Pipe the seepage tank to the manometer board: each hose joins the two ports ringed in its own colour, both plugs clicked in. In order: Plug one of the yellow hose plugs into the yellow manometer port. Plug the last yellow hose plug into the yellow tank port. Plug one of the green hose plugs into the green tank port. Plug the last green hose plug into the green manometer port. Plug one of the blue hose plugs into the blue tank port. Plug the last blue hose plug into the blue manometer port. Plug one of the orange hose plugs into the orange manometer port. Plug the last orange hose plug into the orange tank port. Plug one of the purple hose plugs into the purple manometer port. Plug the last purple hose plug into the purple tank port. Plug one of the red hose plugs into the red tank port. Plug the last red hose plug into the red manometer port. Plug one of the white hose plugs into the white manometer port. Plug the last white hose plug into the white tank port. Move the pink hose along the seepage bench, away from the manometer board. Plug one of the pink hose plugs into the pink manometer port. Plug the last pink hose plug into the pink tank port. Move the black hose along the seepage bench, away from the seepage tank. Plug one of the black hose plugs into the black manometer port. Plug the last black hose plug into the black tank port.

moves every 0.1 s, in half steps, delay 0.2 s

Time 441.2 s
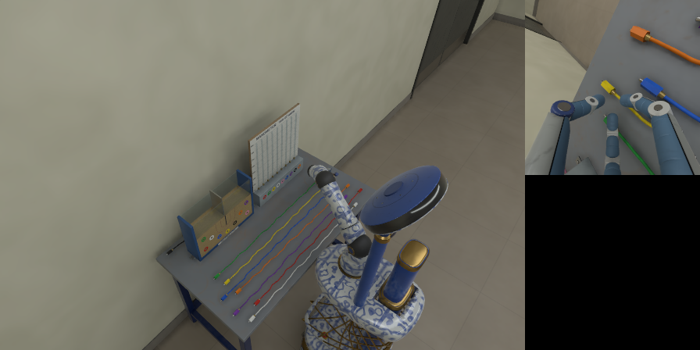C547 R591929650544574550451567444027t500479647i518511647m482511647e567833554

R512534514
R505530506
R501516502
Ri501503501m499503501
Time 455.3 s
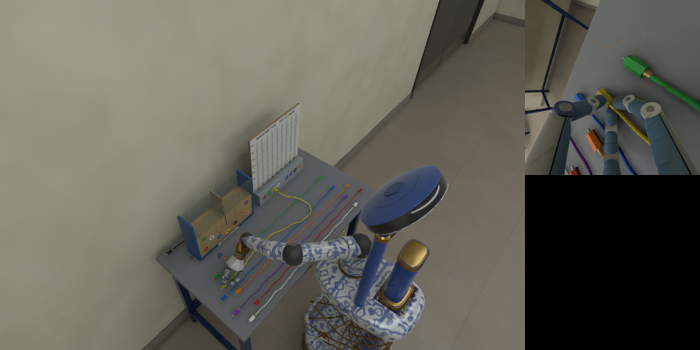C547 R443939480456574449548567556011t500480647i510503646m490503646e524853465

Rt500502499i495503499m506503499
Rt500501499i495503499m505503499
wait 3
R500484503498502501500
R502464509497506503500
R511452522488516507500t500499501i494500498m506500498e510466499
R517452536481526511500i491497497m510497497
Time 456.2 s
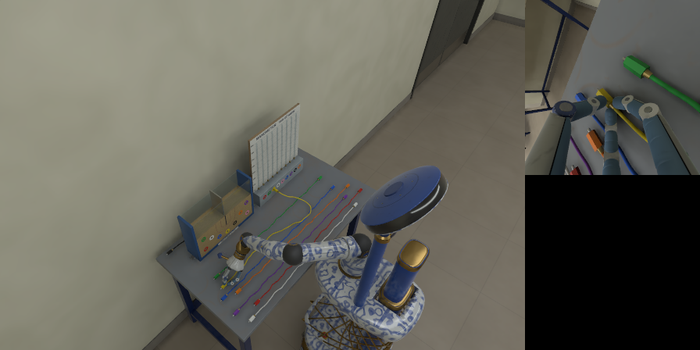C547 R443936480455573449548568555012t500482646i510505647m490505647e525850465

R521460540479532515500i488496496m512496496
R525468539481534518500i487496496m513496496
R531480534487532522500i486497495m513497495
R536490530493532526500
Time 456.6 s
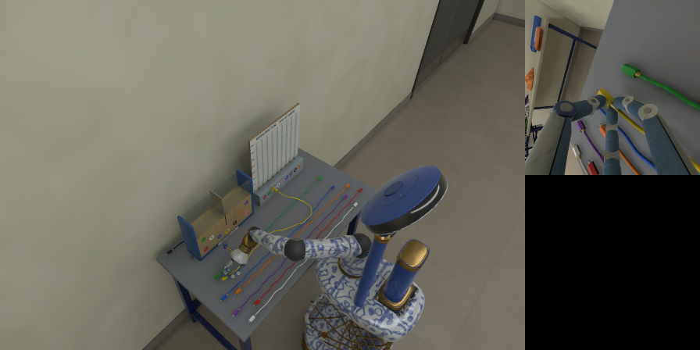C547 R446927487439562450550579536011t500480647i509504648m490504648e527841466

R540496526496532529500
R540498524499530530500
R540498524503532526500e508506470
R542496525508536522500
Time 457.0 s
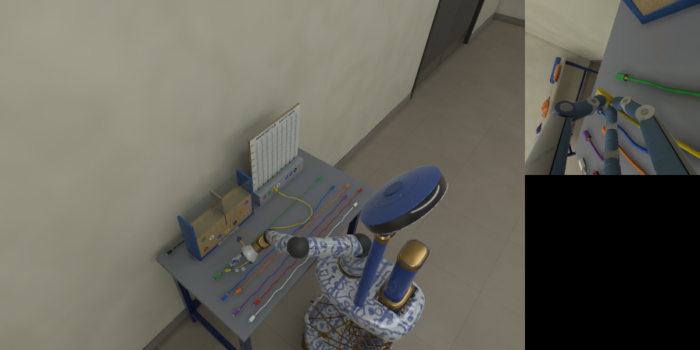C547 R454924494418545464540589520010t500480647i508503649m491503649e530839464

R539496522513538513500
R536496522518538503500
R532494520522538498500
R532494520520538496500e547496425
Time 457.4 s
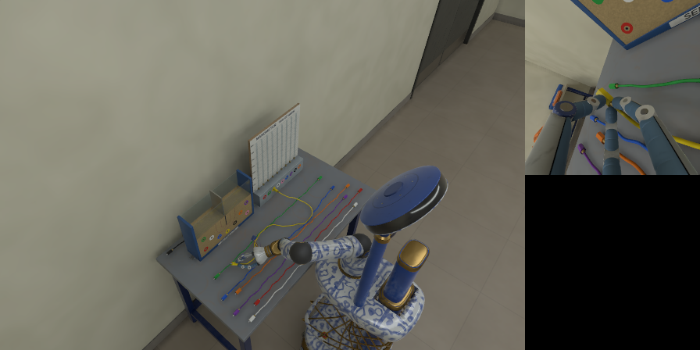C547 R461923499407535487533593517010t500480647i508503649m491503649e532839457

R529494523518540493500e551506418
R526494528514542491500e552512422
R515494540501540486500e540496454
R501492548490538482500
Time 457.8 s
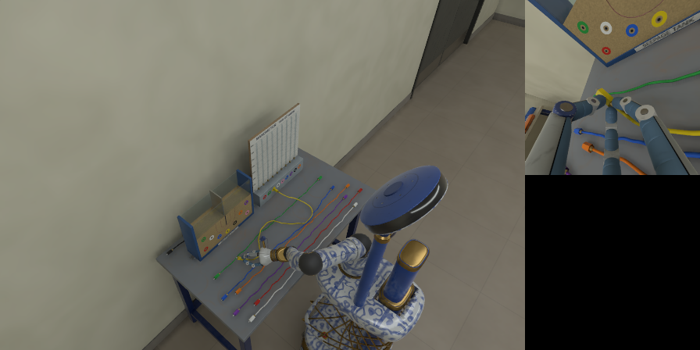C547 R468923504409538517541589520010t500480647i508503649m491503649e541837443

R494492555485536479500
R489494559482534479500
R486494558478532480500
R482496559477532482500
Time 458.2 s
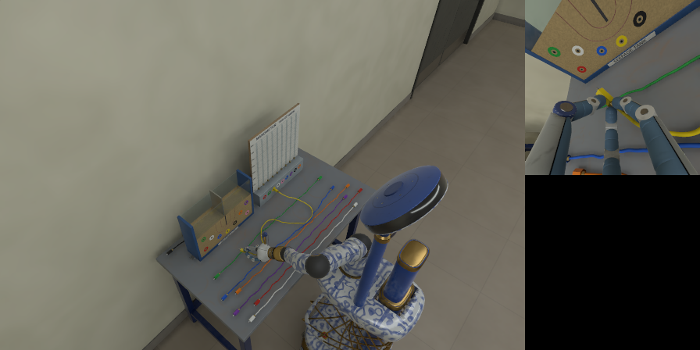C547 R470922516425552540557582500010t500480647i508503649m491503649e546829444

R469506560476534486500
R455518556474532493500
R450524552476528499500
R450522547478524502500
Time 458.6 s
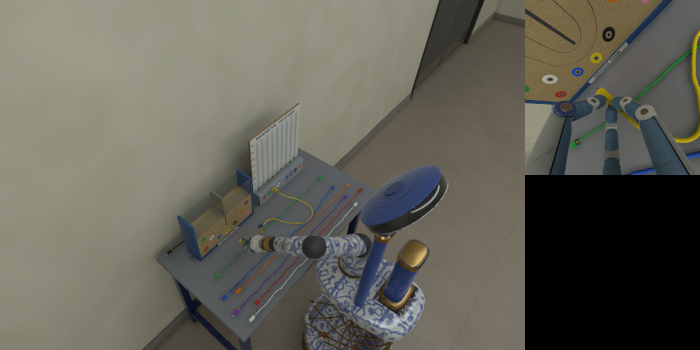C547 R467922528440566546563574475010t500480647i508503649m491503649e542823457

R459518535486518502500
R469514528491510502500
R482506515496504501500
R494502508
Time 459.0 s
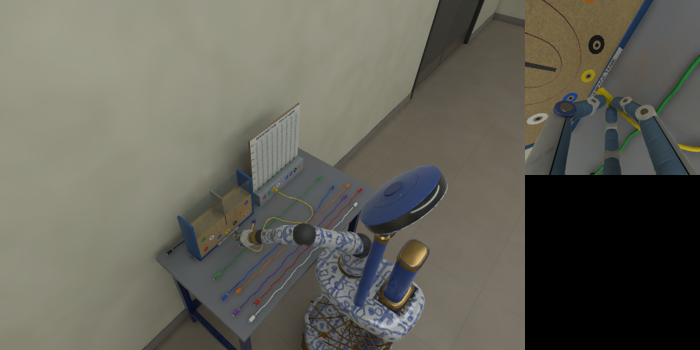C547 R456927538448573546556569454010t500480647i508503649m491503649e535826472

hold
hold
hold
hold
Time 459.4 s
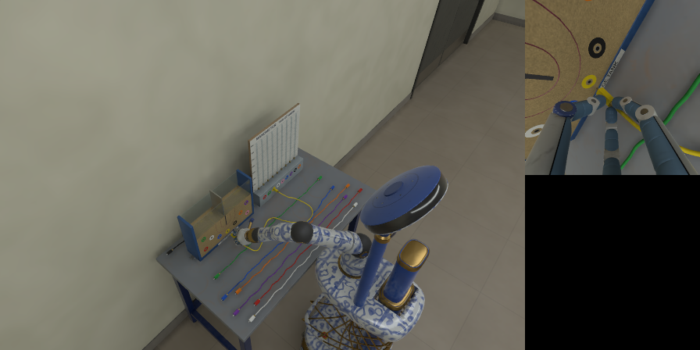C547 R454928540449573545555568451010t500480647i508503649m491503649e533827475

R500500500
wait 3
R494496505496500495500
R486492512492498491500
R483490514491498489500
R486490512491498492500
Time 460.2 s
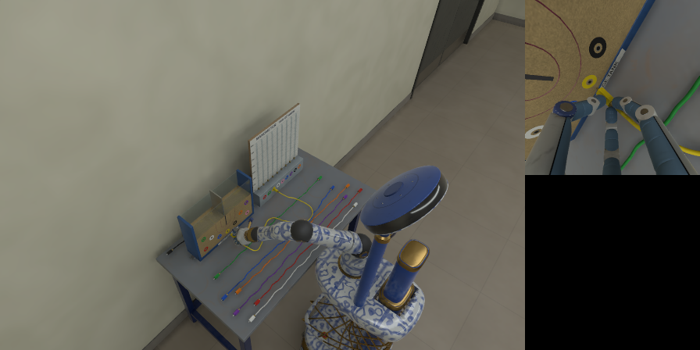C547 R453928540451575544556566450010t500480647i508503649m491503649e533827477

R491492508493498495500
R492496506
R492498506
R492500506
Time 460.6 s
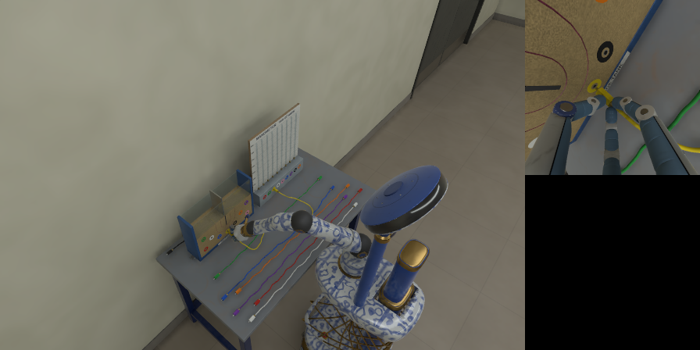C547 R451926543454580539560560448010t500480647i508503649m491503649e534824487

R494500508
R492500506
R494500505
R495500504
